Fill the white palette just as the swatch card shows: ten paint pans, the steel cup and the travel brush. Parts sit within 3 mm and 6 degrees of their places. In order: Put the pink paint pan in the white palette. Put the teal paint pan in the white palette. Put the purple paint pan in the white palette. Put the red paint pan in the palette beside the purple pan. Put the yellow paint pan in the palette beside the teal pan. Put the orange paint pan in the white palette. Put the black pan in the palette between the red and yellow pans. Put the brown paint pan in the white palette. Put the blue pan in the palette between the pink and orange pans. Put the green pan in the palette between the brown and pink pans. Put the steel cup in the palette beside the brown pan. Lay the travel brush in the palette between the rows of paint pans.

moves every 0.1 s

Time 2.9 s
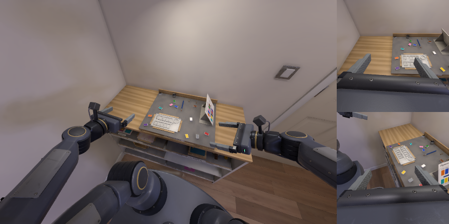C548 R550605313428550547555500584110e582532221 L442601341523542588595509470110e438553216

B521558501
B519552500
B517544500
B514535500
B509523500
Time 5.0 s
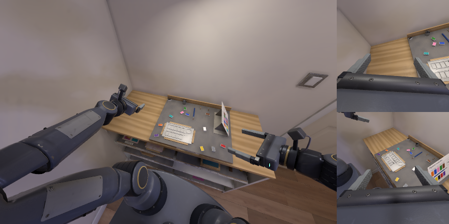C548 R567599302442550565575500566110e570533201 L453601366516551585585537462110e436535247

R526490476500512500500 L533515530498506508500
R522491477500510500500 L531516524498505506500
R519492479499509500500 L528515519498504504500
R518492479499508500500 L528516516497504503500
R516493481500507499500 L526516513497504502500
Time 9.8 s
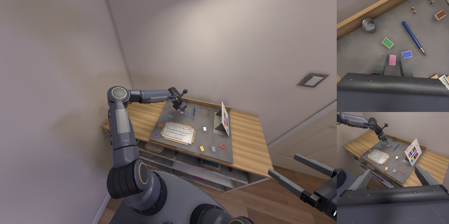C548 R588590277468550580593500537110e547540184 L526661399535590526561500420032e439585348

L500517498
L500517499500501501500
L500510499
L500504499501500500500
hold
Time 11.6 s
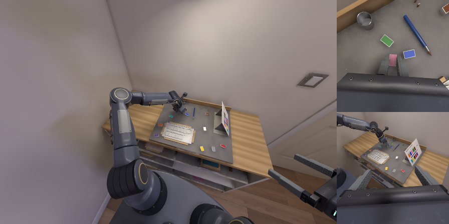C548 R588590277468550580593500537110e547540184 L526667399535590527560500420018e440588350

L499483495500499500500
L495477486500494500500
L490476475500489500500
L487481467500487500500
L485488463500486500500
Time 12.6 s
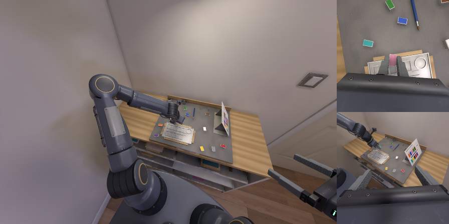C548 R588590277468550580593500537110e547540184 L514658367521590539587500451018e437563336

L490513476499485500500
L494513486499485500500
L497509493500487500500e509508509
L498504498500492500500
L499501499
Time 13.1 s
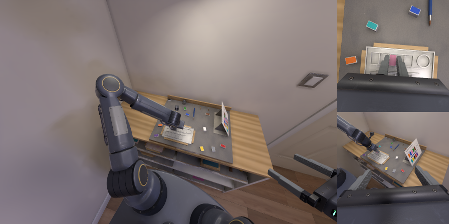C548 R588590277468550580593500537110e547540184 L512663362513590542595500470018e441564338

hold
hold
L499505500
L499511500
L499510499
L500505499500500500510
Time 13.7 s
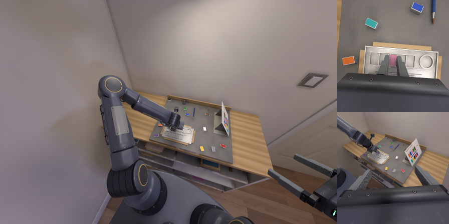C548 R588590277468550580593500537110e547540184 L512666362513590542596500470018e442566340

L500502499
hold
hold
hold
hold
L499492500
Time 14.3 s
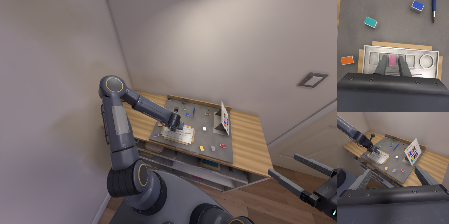C548 R588590277468550580593500537110e547540184 L512667362513590542596500471028e442567340

L499484502
L496478511500504500500
L493478521500508500515
L490484529500509500500
L490490533500509500500e483504496
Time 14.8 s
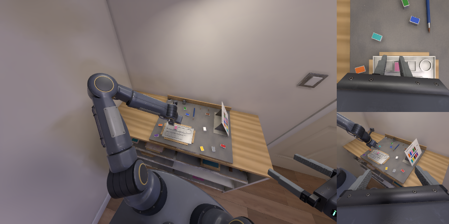C548 R588590277468550580593500537110e547540184 L509658371516590540592500462038e436561334

L489496535499509500500
L489501534499510501500
L490505531500510500500
L492508524500510500500
L495508515500510500500
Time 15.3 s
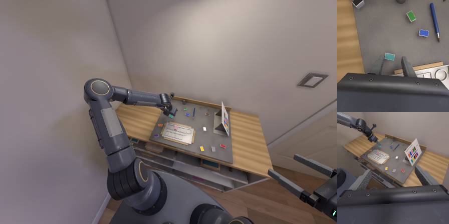C548 R588590277468550580593500537110e548540184 L504659388523591535584500446043e429568336

L498506506500509500500
L499503501500505501500
hold
hold
hold
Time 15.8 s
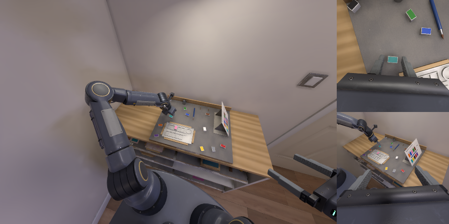C548 R588590277468550580593500537110e547540184 L503661389525591533580500439043e428571337

L501509499501501499500
L501519499
L500518499
L500510499
L500504499
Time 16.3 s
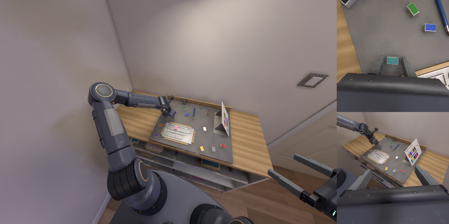C548 R588590277468550580593500537110e548540184 L504668389526591533579500439043e429574339

hold
hold
L500499499500500500482
hold
hold
hold
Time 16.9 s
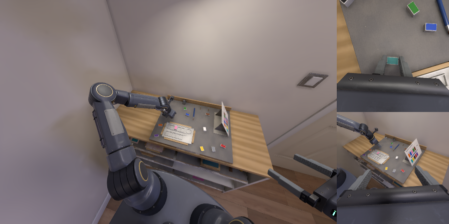C548 R588590277468550580593500537110e548540184 L504668389526591533579500439030e429575340

hold
hold
L499499499500500500495
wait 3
L500492499
L500484498500501500500
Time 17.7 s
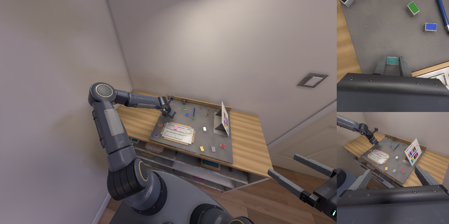C548 R588590277468550580593500537110e548540184 L504668389526591533579500439029e428574339

L499481492500507500500
L498482486500514500500
L497485482500518500500e481500489
L497488480500519500500e480503489
L496491477500518500500e482503489
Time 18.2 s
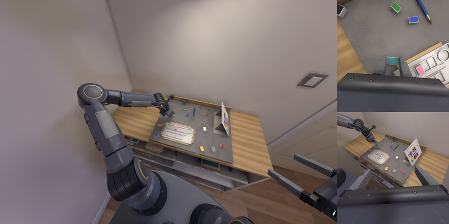C548 R588590277468550580593500537110e548540184 L503659382533591526562500422029e421572334

L496493476500518500500
L496495476500518500500
L496496475500519500500
L496498476500518500500
L495499475500518500500
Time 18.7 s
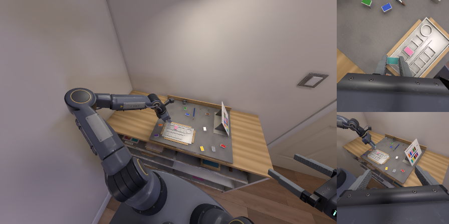C548 R588590277468550580593500537110e548540184 L501656370540591514533501406029e413574328

L495501475500518500500
L495502476499518500500
L496504476499518500500
L495506477500518500500
L495509478500518500500
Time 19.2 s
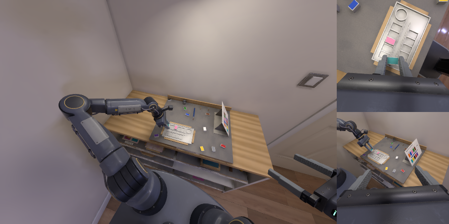C548 R588590277468550580593500537110e548540184 L498658357542591500500500400029e406579326

L496511480500518500500
L498511486500518500500
L498509492500517500500
L499505497500511500500
hold
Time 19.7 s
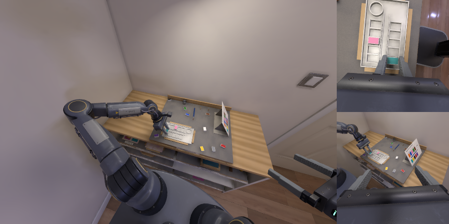C548 R588590277468550580593500537110e548540184 L497663351541591488471500404029e404587328

hold
hold
L500505499
L500510499
L500510500
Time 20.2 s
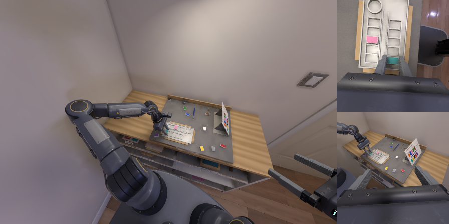C548 R588590277468550580593500537110e548540184 L497666351540591488471500404029e405588328

L500506500500500500510
hold
hold
hold
hold
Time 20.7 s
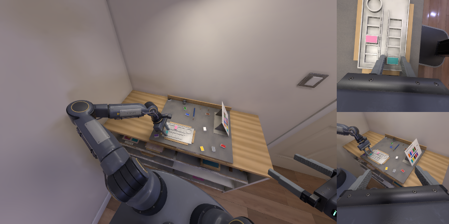C548 R588590277468550580593500537110e548540184 L497667351540591488471500404039e405589329

hold
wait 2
L500492499
L498484498500499501500
L490481496500494501500
L482482494500488501493
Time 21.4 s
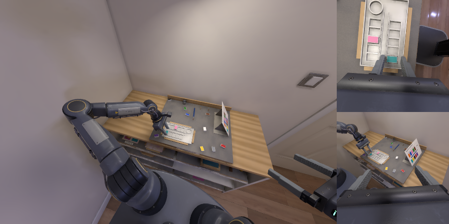C548 R588590277468550580593500537110e547540184 L495662351540591489474500403039e403585326

L476488492500485502500
L474494491501485502500e486481469
L473500491500485502500
L474504492500485502500
L483506495500485501500
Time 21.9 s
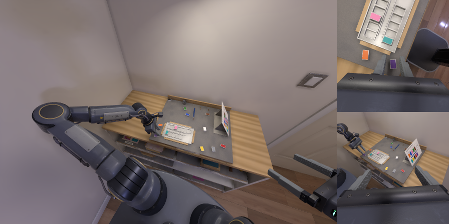C548 R588590277468550580593500537110e548540184 L481660347538592501502500400032e397575310

L491506498500486501500
L497504500500491501500
hold
hold
L500499499
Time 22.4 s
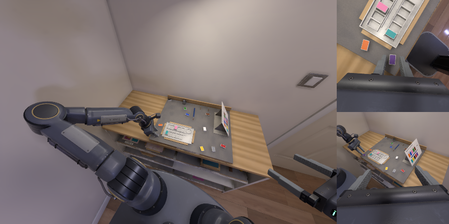C548 R588590277468550580593500537110e548540184 L479661346537593506515500401032e398571307

L500501499
L500509499
L500517499
L500517500
L500511500
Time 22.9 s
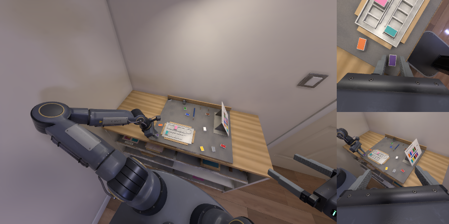C548 R588590277468550580593500537110e548540184 L479667346537593506515500401032e398574310

hold
hold
hold
L500500499500500500482
hold
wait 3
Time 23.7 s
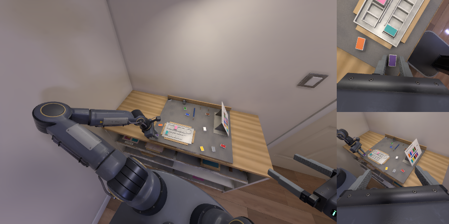C548 R588590277468550580593500537110e548540184 L479668346537593506515500401023e398575311

hold
hold
hold
L500499500500500500495
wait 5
L501500500
hold
hold
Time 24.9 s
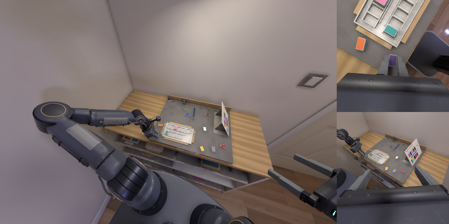C548 R588590277468550580593500537110e548540184 L479668346537593506515500401018e398575311

hold
L501492499
L503484499500499500500
L510480499500493500500
L518480499500486500500
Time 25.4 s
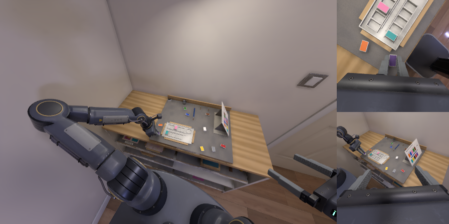C548 R588590277468550580593500537110e548540184 L481663346537593507520500402018e400570310

L524484500500482500500
L527488499500481500500
L529491499500481500500
L529494499500481500500
L530496499500481500500e533489520
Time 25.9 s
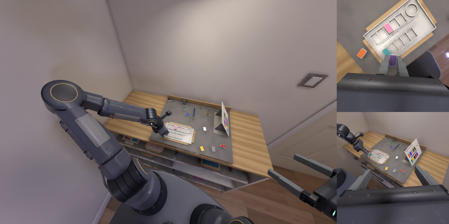C548 R588590277468550580593500537110e548540184 L496657346531593520554500416018e416556316

L530498499500480500500e531497523
L529500498500480500500e530502526
L529501498500480499500
L529503498500481499500
L527506498500481500500
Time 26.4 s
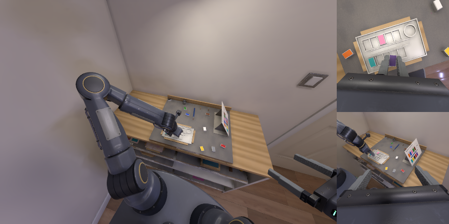C548 R588590277468550580593500537110e547540184 L512658345523593530580500439018e433557329

L525509498500481500500
L522512499500481500500
L513511499500481500500
L505509499500482500500e521512513
L500504500500489500500
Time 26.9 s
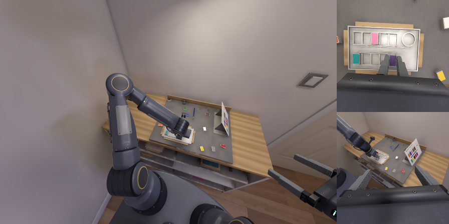C548 R588590277468550580593500537110e547540184 L520663345511593535595500469018e450564341

L499501499500495500500
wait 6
L499500499
hold
hold
hold
L500504500
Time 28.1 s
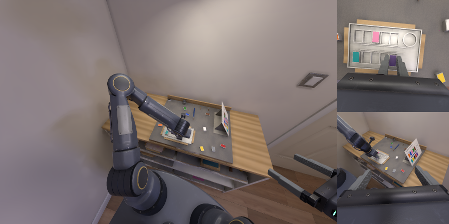C548 R588590277468550580593500537110e547540184 L519663345510593535596501470018e451565341

L500509500
L500509500
L499505499500500500510
hold
L500500499
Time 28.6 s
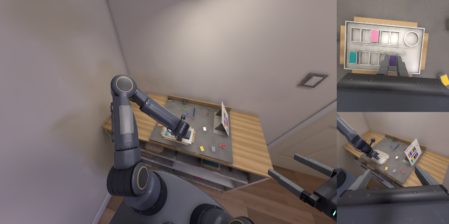C548 R588590277468550580593500537110e547540184 L519667345510593535596501471018e452567343

hold
hold
hold
L500492499
L503484498
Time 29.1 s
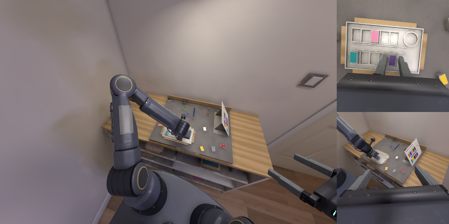C548 R588590277468550580593500537110e547540184 L520666345510593535596501471028e452567342

L516481495501501499500
L530482492501503499515
L540485490501503500500e531504505
L545489488501503500500
L547494487501504499500
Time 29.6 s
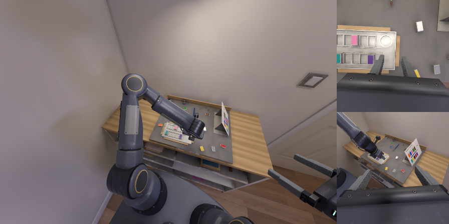C548 R588590277468550580593500537110e547540184 L538657340513592536594500466043e464566342

L547496487501504499500
L547497487501503499500
L547498488502503499500e542513498
L548500488502504499500e542515497
L547501487501504499500e541514493
